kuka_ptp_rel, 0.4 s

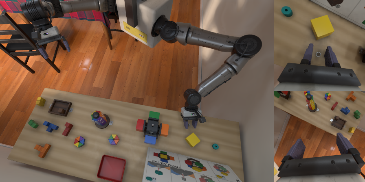R joints 100 27 -64 89 -83 89 1, 560 -59 348, 26 46 -85, 90 -43 4, 94. L joints 50 109 -78 124 -145 51 92, 341 623 34, 49 47 -73, 70 -72 0, 36. Torso joints 195. Base. Camera 647 544 864, -30 -32 -90, -65 75 -5

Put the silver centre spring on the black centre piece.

L: PTP_REL {A1 -0.18, A2 -0.60, A3 -0.99, A4 -0.29, A5 -1.47, A6 -0.25, A7 1.22}
L: GRIP(12.2)
